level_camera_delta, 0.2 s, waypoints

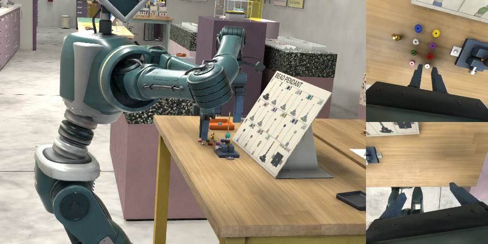R 142 329 1519, 0 100 -1, 40 -1 -92, 110. L 104 499 1907, 0 100 0, 20 0 -98, 23. Base. Camera 1383, 1 23 97, 100 -6 0

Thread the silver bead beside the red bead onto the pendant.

R500500500 L500505500500500500500 B500500500
